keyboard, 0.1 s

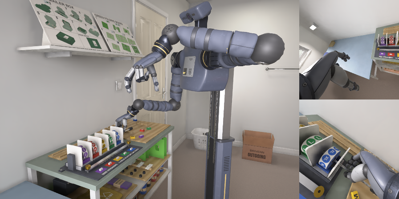R -193 425 1266, -8 98 -18, -95 -3 31, 13, tips 16 32 125, 22 62 127, 4 59 126, -13 57 122, -28 58 109. L -24 77 737, 0 100 0, 96 0 29, 90, tips 15 6 124, 24 -99 125, 7 -99 125, -10 -40 66, -21 -39 60. Base. Camera 492, 0 16 99, 100 0 0

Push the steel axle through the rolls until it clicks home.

R> d9 w17 k2 e1 j1 z23 thumb 0 1 0 middle 0 3 0 ring 0 -2 0 little -2 4 0 L> x1
